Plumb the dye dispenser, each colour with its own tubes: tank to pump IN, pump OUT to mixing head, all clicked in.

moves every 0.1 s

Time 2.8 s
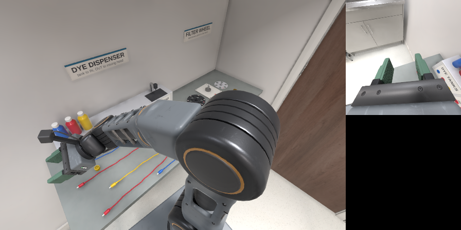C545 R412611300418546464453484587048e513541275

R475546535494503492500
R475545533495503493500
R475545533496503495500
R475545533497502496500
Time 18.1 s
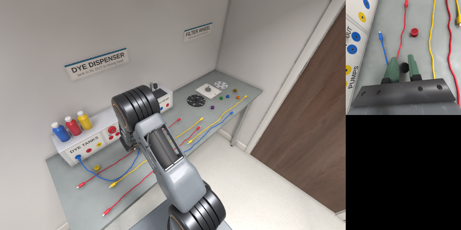C545 R471676384541565564584500445024e475568322

R533469528500500499500
R544485538
R550496543
R551499544
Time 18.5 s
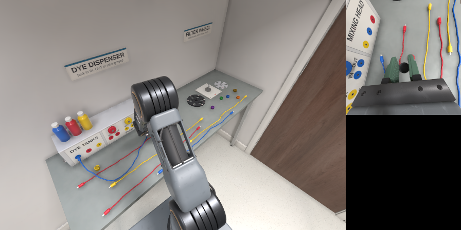C545 R484667396542565564584500445024e487563325

R552500544
R552500544
R551500544
R550500543
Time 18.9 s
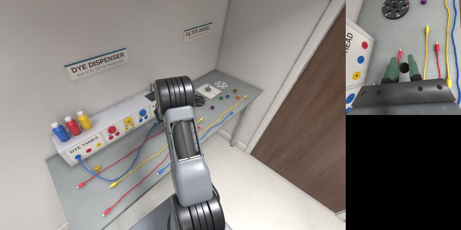C545 R508667416542565564584500445024e499568333

R549504543
R546512540
R533529529
R517542515
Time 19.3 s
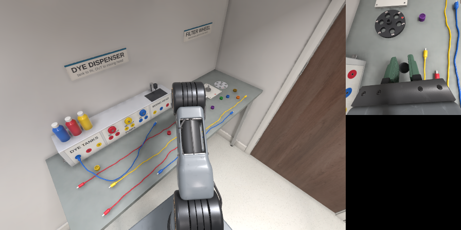C545 R527673432542565564584500445024e509578342

R505541506
R500531502501500500514
R499517500
hold
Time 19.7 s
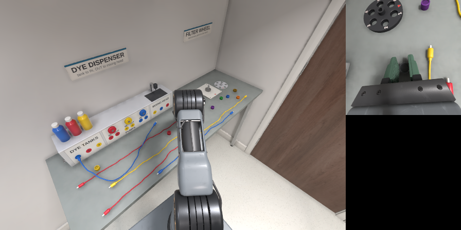C545 R528686433542564564584500445028e510587347

hold
hold
hold
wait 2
R499488499
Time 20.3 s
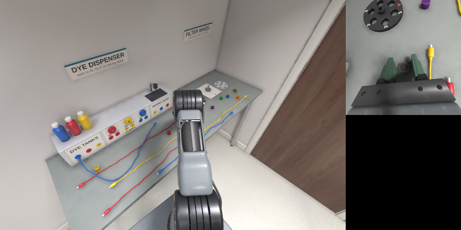C545 R528686433542564564584500445038e510587347

R499477498
R497472495
R496476493
R496485495
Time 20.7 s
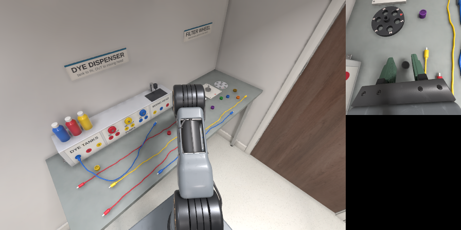C545 R527676431542564564584500445038e509579343

R499494498
hold
hold
R485500493500499499486
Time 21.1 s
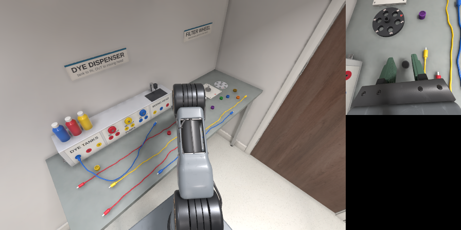C545 R526674431542564564584500445038e509578343

R468499486
R453497480501498498500
R445496476502498498500
R442497474502497498500
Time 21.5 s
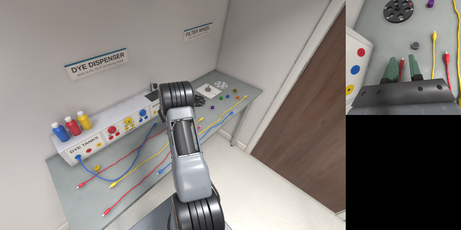C545 R506673422541562567585499448024e499575339

R441497474503496499500
R441498474504496499500
R441499475505496498500
R442504476505495498500
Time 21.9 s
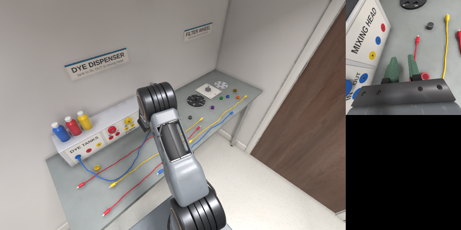C545 R485672412539557572588500452024e486573333

R445511476504495498500
R455516480503496499500
R467517486503497499500
R483511493
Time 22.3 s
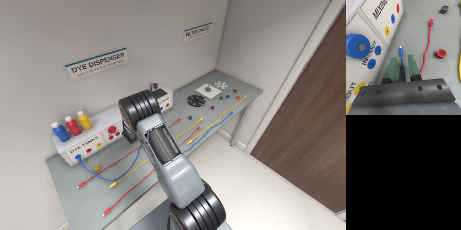C545 R465679404536552577591500458024e474578330

hold
R500500500
hold
R501501502
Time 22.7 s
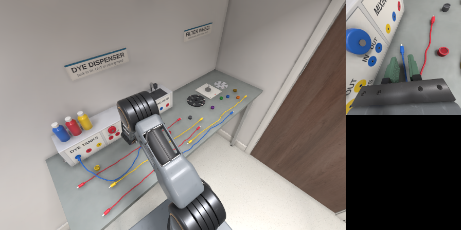C545 R465679403536552578591500458024e472579330

R504504512
R508508523
R510513528
R509515527500499500500
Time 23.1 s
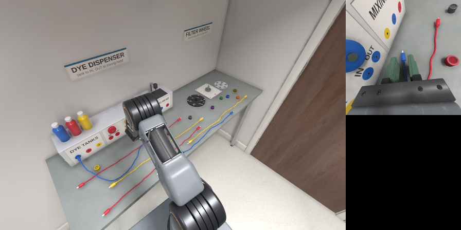C545 R467682411536552577591500458024e474584334

R507515519
R504512511
R501507504
hold
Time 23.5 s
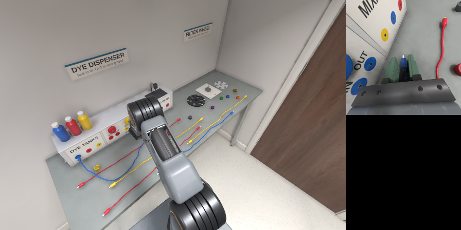C545 R469687417535552578591500459024e475589338

hold
R500501500500500500476
hold
hold
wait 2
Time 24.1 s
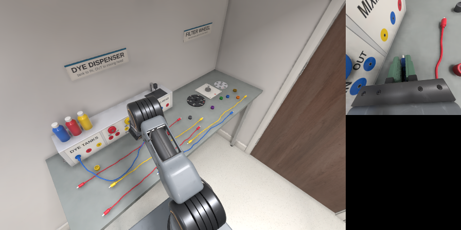C545 R469687417536552578591500458012e475589338

hold
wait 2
R500495497493498500500
R499489494485495499500
R498485493480491500500
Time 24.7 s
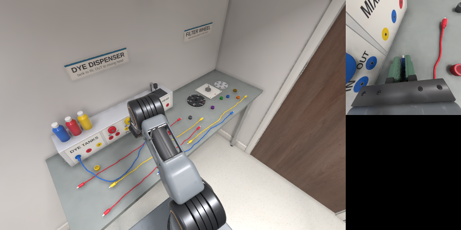C545 R469685415534559573592495462012e477585337

R497488493478488502500
R497490494480484504500
R496489494483482506500
R495488492487479508500
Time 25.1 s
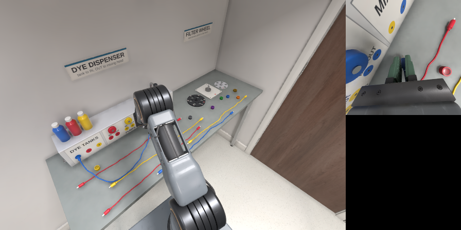C545 R467680413516579559598492484012e484575334

R494488491491476510500
R494487490496474511500
R494488488499473511500
R493493486502475510500
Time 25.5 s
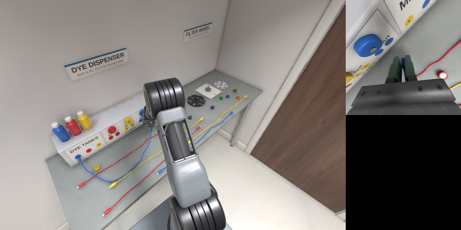C545 R465675409488584553599505514012e492568331

R493496486504478510500
R492499489507480510500
R490503493510481509500
R487506498514483507500
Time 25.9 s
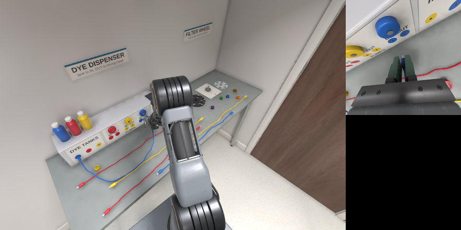C545 R461674404457575551586517548012e496567332

R487505504519486505500
R489505508521489503500
R490505511521492501500
R491505511516495500500
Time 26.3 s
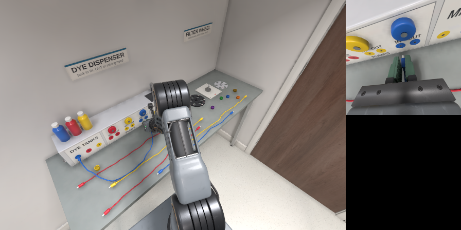C545 R456676407444557561576506565012e495573337

R494503507509497499500
R497500503
R499500501500500500500
hold
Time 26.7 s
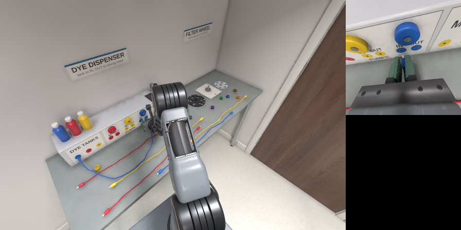C545 R455677409443552564574500567012e494576339

hold
hold
R496500502
R492501504500501500500
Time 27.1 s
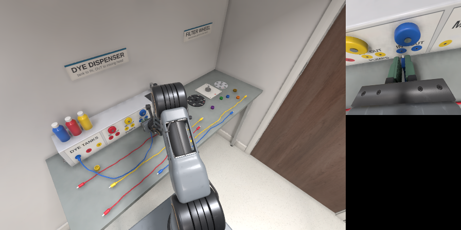C545 R454677409443552564574500567012e494576339

R492501504
R494500504
R497499503
R497500503
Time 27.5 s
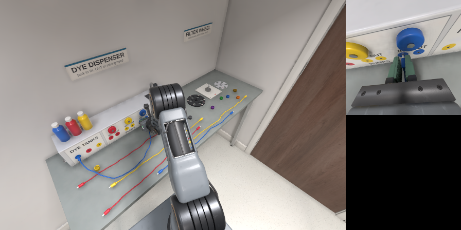C545 R451677411444552564575500566012e493577339

R496500504501500501500
R495499506
R493498508502499501500
R491498511502498501500
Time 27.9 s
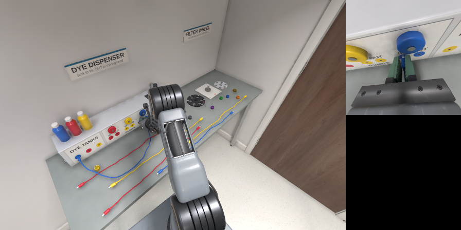C545 R450678412443552564575500567012e492578340

R490497512
R489497512503499502500
R490496511
R489496513
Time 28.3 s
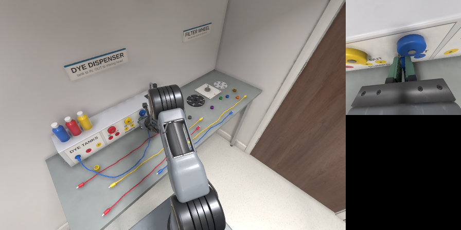C545 R449677414442552563574500567012e491579341

R489496513
R489497512
R493498507503500502500
R497499502501500501500
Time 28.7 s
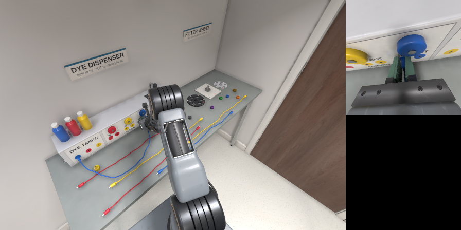C545 R449677413443552563574500567012e491579340

R499500500
R500500498500500500500
R500501498
R501501498
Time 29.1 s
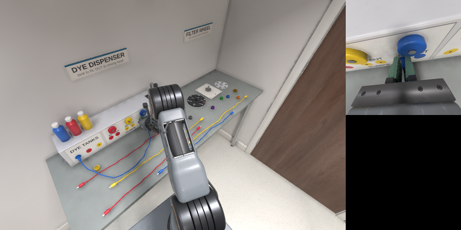C545 R450677413443552564574499567012e492578339

hold
hold
R500501499499500500512
R499501500
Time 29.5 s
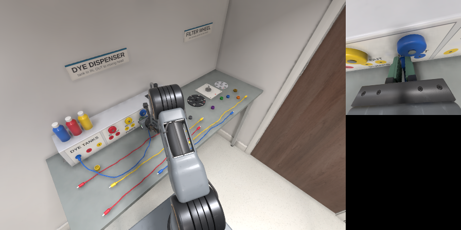C545 R450677413443552564574500567012e492578340

hold
hold
R499500500500499500500
hold
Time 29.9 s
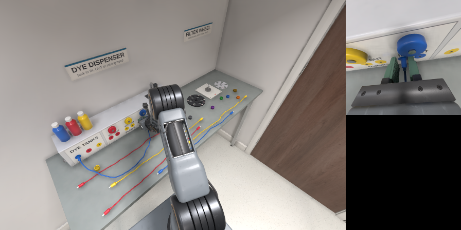C545 R450678413442552563574500567024e492579340

hold
hold
R509493492497501500500
R518488485494503500500
R524488485487508500500
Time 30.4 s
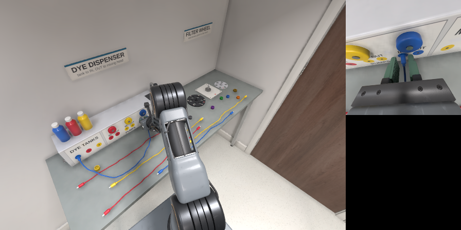C545 R452676411443554562575502567024e494574337

R523493490480513499500
R523496495478517497500
R525498498480520495500
R526499502483523493500
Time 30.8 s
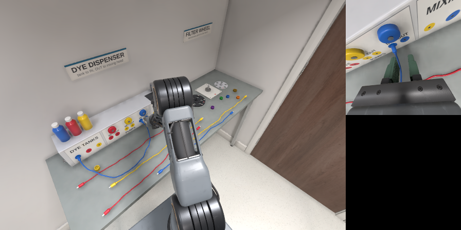C545 R463673407459573555588516544024e497567332

R526500505487525492500
R526500506490526492500
R525501505492526492500
R526502506495527492500
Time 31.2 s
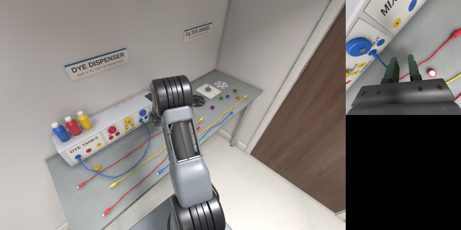C545 R474673409488585552599509508024e496566331

R525503507497528491500
R525504507501528490500
R524504506504527490500
R524504506508526490500
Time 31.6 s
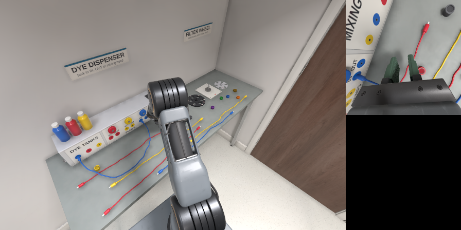C545 R485675412520584551595496469024e493569333

R523505506511525490500
R522507507514524490500
R521507507517522490500
R520507506520519490500
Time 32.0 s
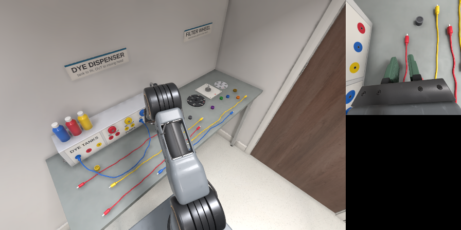C545 R494677415549568554578492438024e489577337

R518507505521516491500
R512505503515511495500
hold
hold
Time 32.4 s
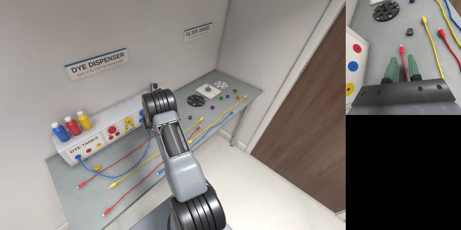C545 R499679416563552557567501426024e486584341

hold
R507505509
R515510518
R520515523
